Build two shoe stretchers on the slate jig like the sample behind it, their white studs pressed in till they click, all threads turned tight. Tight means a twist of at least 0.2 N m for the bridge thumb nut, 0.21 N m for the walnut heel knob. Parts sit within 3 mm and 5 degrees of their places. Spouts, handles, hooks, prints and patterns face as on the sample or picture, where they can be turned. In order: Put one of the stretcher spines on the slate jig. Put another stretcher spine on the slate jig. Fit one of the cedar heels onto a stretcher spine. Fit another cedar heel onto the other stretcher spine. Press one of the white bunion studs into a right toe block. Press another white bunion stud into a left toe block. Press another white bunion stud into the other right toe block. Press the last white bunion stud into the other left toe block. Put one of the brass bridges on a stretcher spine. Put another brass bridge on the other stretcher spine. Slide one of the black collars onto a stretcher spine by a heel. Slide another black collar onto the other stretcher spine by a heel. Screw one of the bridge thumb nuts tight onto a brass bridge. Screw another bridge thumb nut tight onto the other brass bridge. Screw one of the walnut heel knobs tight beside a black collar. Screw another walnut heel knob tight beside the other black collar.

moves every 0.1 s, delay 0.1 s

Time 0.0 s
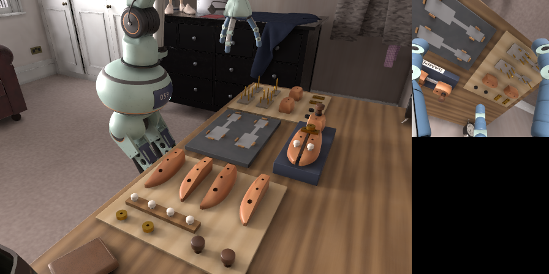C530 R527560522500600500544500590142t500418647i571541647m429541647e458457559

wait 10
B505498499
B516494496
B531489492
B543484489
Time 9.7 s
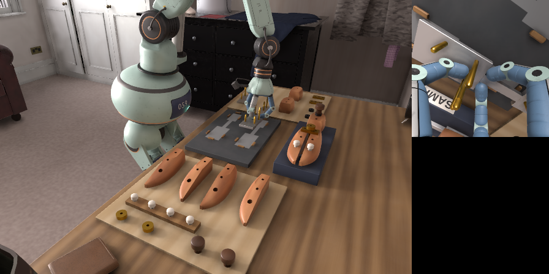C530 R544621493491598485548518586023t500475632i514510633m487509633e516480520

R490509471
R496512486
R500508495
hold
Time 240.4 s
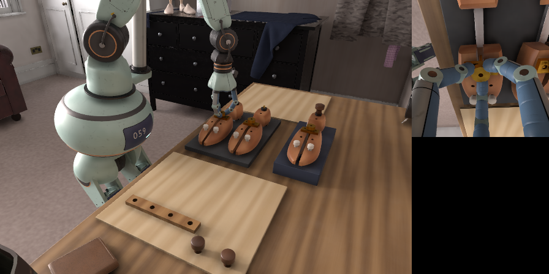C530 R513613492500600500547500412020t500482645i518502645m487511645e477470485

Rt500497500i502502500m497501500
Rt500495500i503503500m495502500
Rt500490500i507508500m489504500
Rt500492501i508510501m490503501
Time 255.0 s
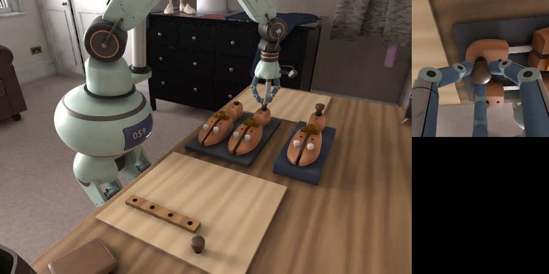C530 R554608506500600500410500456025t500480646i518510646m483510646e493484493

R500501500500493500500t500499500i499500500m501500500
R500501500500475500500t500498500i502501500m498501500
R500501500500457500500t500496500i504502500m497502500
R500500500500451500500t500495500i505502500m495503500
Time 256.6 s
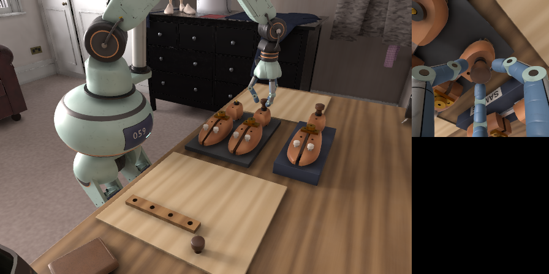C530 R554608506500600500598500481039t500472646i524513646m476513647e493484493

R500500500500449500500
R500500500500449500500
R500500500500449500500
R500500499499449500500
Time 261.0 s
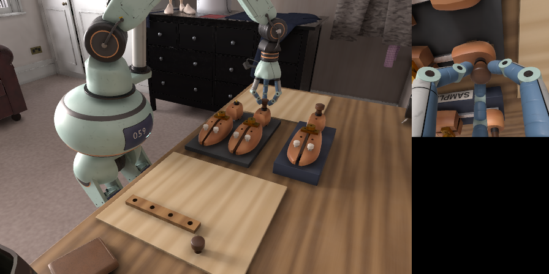C530 R554608506500600499597501524025t500480645i518510646m482510646e493484493

R500500500501554500500
R500499500501555500500m508495496
R500499500500555500500
R500500500500555500500i492496497
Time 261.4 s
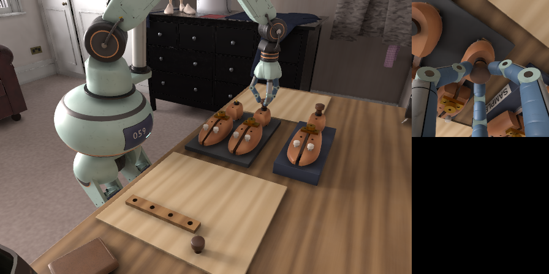C530 R554608506500600500583500444025t500479645i517511645m482509646e493484493

R500500500500554500500
R500499500500555500500
R500500500500555500500
R500500500500554500500
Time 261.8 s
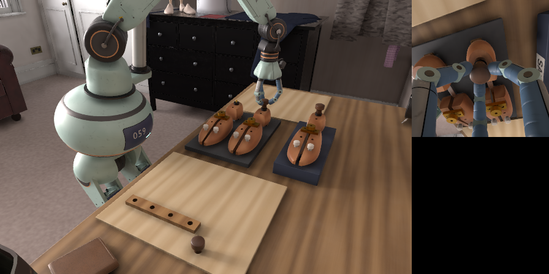C530 R554608506500600500514500401025t500479645i517511646m482509646e493484493

R500500500500554500500t500506498i493495497
R501500500500555500500
R501500500500556500500
R501500500500551500500
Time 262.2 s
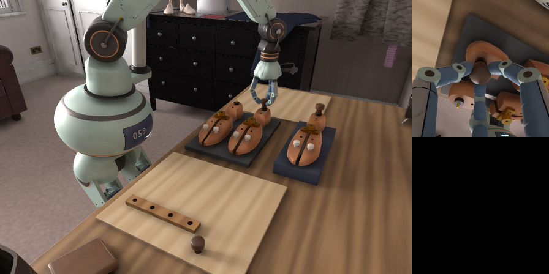C530 R554608506500600500436500423025t500479645i517510646m482509646e493484493

R501500500500531500500
hold
R500500500
hold
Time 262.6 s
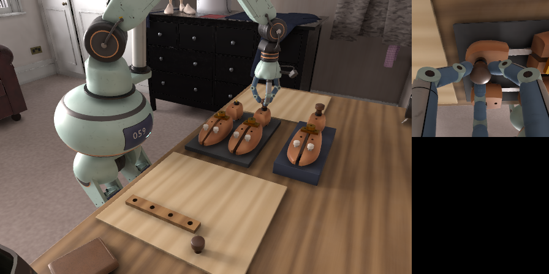C530 R554608506500600500412500452025t500479645i517510646m482509646e493484493

Rt500504498i495496497m506496497
R500500500500498500500t500501499i498498499m502499499
R500500500500493500500t500499500i501501500m499501500
R501500500500475500500t500497500i503502500m497502500
R501500500500456500500t500496500i504502500m497502500
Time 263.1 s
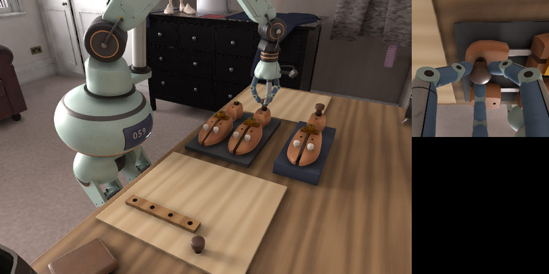C530 R554608506500600500414500448027t500479645i518511646m481510646e493484493

R500500500500448500500t500497500i503501500
R499500500500446500500i502501500m498501500
R499500500500445500500t500499500i502501500m498501500
R500500500500445500500t500498501i502501501m499502500
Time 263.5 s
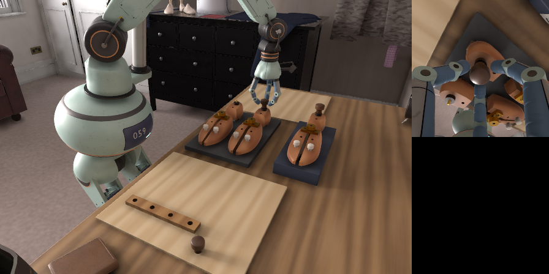C530 R554608506500600500472500404034t500475645i521513646m478512646e493484493

R500500500500446500500m499501500
R500500500500445500500
R500500500500445500500
R500500500500446500500
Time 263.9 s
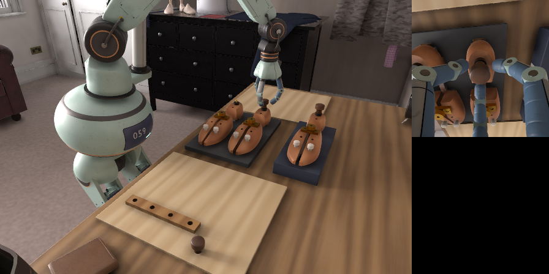C530 R554608506500600500552500415038t500473646i523514647m477513646e493484493

R500500499500446500500
R500500499500446500500
R500500500500446500500
R500500500500446500500
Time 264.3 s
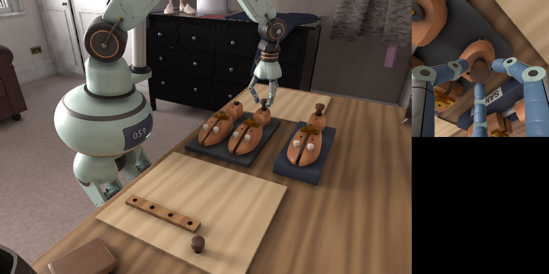C530 R554608506500600500596500470038t500473646i524514647m476513646e493484493

R500500500499445500500m500501500
R500500500499445500500
R500500500500446500500
R500500500500445500500
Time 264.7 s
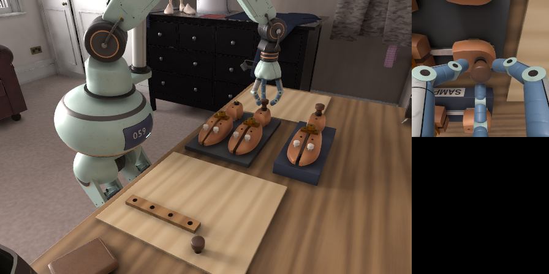C530 R554608506500600499581500559039t500473646i524514647m476514646e493484493

R500500500500446500500
R500500500500446500500
R501500499500445500500
R501500500499446500500
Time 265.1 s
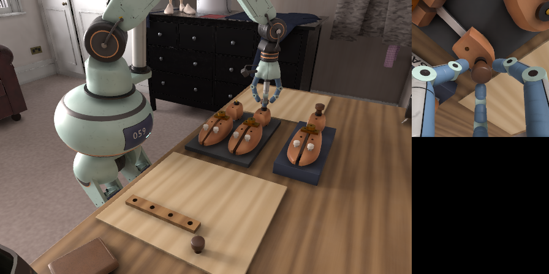C530 R554608506500600500510500599039t500473646i524514647m477514646e493484493

R500500500499446500500
R500500500500446500500
R500500500500445500500
R500500501500445500500
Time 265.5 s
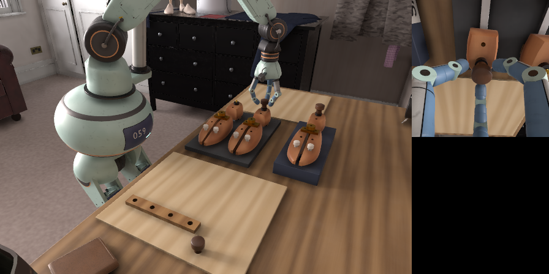C530 R554608506500600500434500575039t500473646i524514647m477514646e493484493

R500500501500446500500
R501500500500451500500
R501500500500469500500
hold
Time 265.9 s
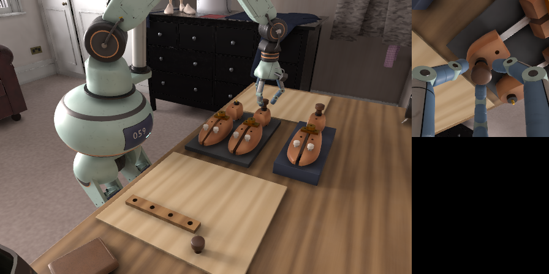C530 R554608506500600500400500504039t500473646i524514647m477514646e493484493

hold
R500499500500500500500
hold
R500500500
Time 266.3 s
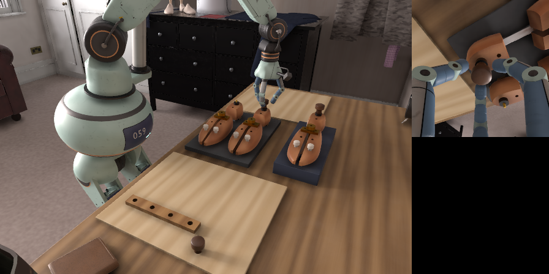C530 R554608506500600500400500495039t500473646i524514647m477514646e493484493

Rt500505500i495497500m504497500
Rt500512500i490494500m510494500
hold
Rt500501499i497498498m503498499
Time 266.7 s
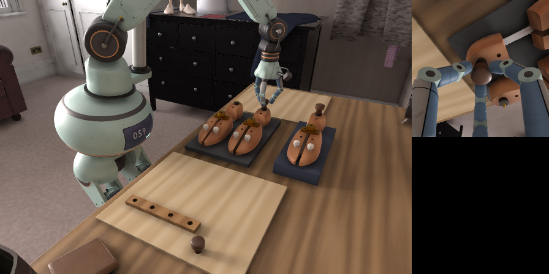C530 R554608506500600500400500495026t500481647i518511647m481511647e493484493

Rt500502497i493496495m506496495
Rt500505496i491495494m509495494
R500500500500504500500t500504498i494497497m507497497
R500499500500523500500t500503499
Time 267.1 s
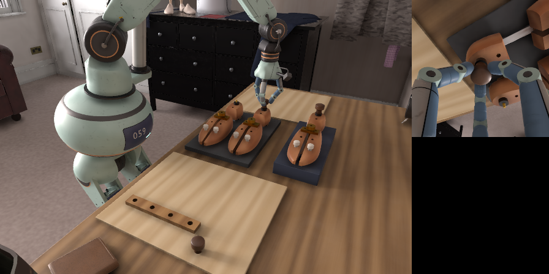C530 R554608506500600500400500496025t500481645i518510646m481511646e493484493

R500499500500543500500
R500499499500552500500i493498497m506495497
R500499499500554500500t500504499i492498497m506494497
R500500500500555500500t500505498i490497496m507493496
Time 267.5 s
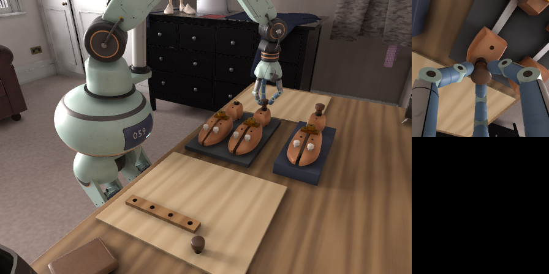C530 R554608506500600500412500547025t500481645i518509646m482512646e493484493

R500500500500555500500i489497496m509493496
R500500500500555500500
R500500500500555500500
R499500500500555500500
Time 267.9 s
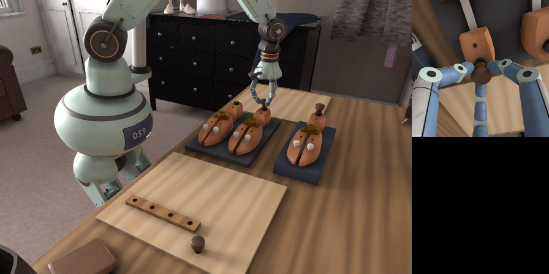C530 R554608506500600500476500597025t500481646i518509646m482511646e493484492

R499500500500554500500
R500500500500555500500
R500500500500554500500
R500500500500554500500
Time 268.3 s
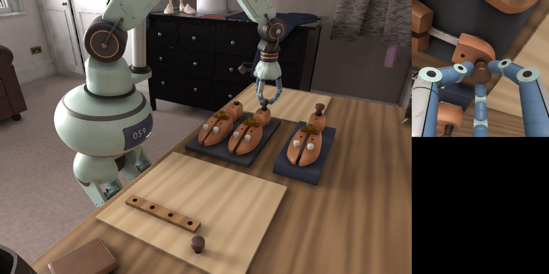C530 R554608506500600500564500577025t500481646i518509646m482511646e493484493

R500500500500555500500
R500500500500555500500
R500500500500555500500i489498496m508493496
R500500500500554500500
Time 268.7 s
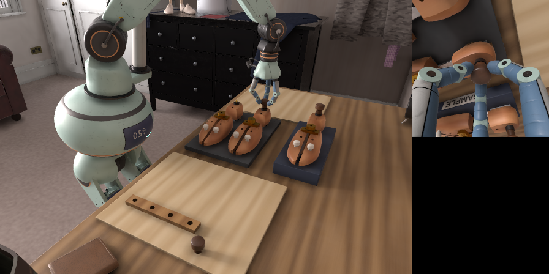C530 R554608506500600499600500504025t500481646i518509646m482511646e493484493

R500500500500555500500
R501500500500555500500
R501500499500555500500
R500499499500555499500
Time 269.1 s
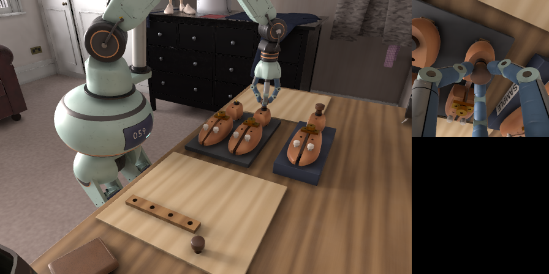C530 R554608506499600499570500429025t500480646i517509646m481510646e493484493

R500499500500555499500
R500500500500555500500
R501500500500555500500
R501500500500556500500
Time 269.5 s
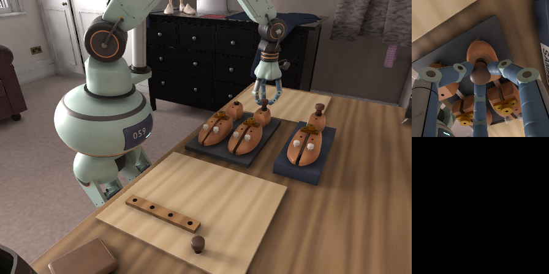C530 R554608506500600500494500400025t500480646i517510646m481510646e493484493

R500500500500555500500
R500500500500554500500
R500500500500550500500
R500500500500532499500
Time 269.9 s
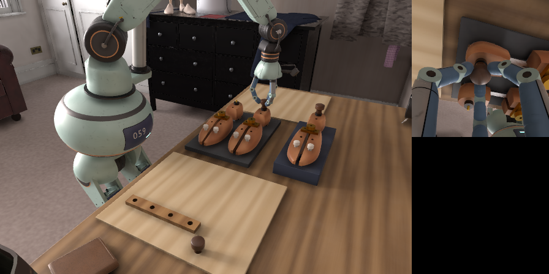C530 R554608506500600500422500437025t500480646i517510646m481510646e493484493

hold
R501499500500502500500t500504498i493498497m508495496
Rt500503499i495499498m506496497
R500500500
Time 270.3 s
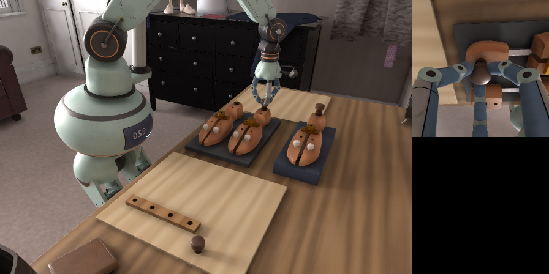C530 R554608506500600500412500453025t500481646i517510646m481510646e493484493

Rt500502499i496499498m505496497
R500500500500498500500t500501499i498499499m502499499
R500500501500492500500t500499500i501500500m499501500
R500500501500474500500t500497500i503501500m497502500
R500500500500456500500t500495500i504502500m496502500
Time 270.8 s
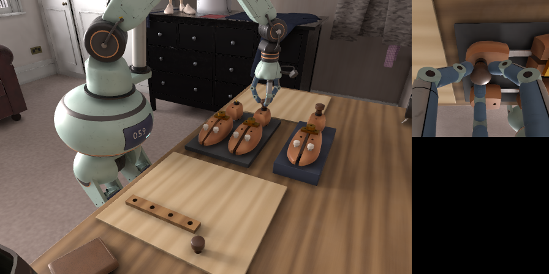C530 R554608506500600500415500448027t500480646i518511646m480511646e493484493

R500500500500448500500t500496500m497502500
R499500500500446500500t500497500i503502500
R499500500500445500500
R500500500500445500500t500498501i502501501
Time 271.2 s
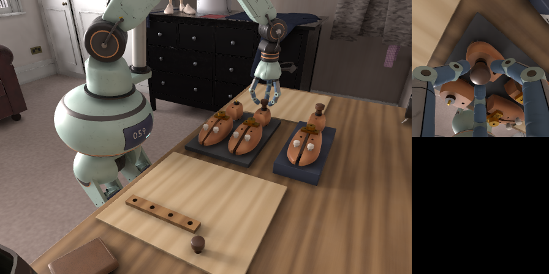C530 R554608506500600500472500404036t500475646i522513646m476513646e493484493

R500500500500447500500
R499500500500446500500
R499500500500445500500
R500500500500445500500
